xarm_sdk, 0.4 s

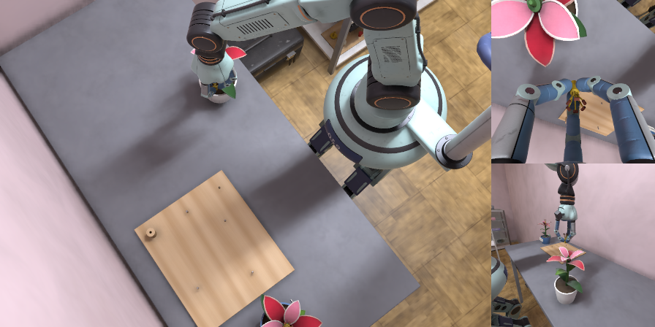R 289 -268 1047, 2 0 -100, 2 100 0, 7, tips 0 -10 145, 11 6 145, -10 6 145. Base. Camera 550 203 2160, -17 -23 -96, -79 61 0
arm.set_servo_cartesian([288.7, -268.0, 1046.9, 179.8, 1.0, 178.7])
arm.set_gripper_position(43)
arm.move_thumb(0.0, -10.2, 145.2)
arm.move_index(11.0, 6.5, 144.9)
arm.move_middle(-10.2, 6.0, 145.1)
base.move(0.0, 0.0, 0.0)

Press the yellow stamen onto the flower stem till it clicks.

arm.set_servo_cartesian([240.2, -333.3, 1066.4, 180.1, 0.5, 178.7])
arm.set_gripper_position(0)
arm.move_thumb(0.0, -4.7, 142.4)
arm.move_index(3.3, 2.3, 141.0)
arm.move_middle(-2.5, 2.0, 141.2)
